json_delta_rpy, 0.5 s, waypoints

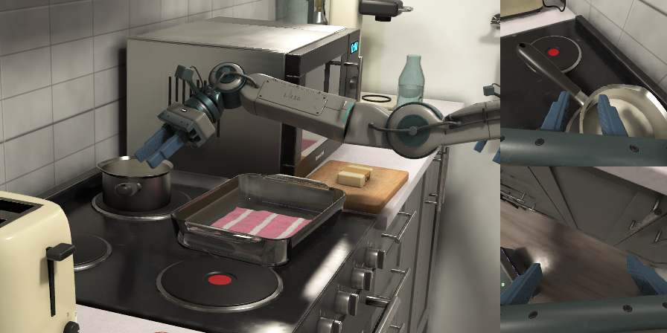R 719 -251 875, 20 38 -90, 86 -52 -3, 110. L 727 817 1025, 8 82 -57, 100 -10 0, 37. Camera -503 1619 1451, 73 -62 -29, -64 -77 4

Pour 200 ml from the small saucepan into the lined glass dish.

{"right": {"position": {"x": 0.0, "y": 0.0, "z": -0.1}, "rotation": {"roll": 0.1, "pitch": 0.0, "yaw": 0.0}}, "left": {"position": {"x": 0.5, "y": -1.5, "z": -47.2}, "grip": 0.31}}
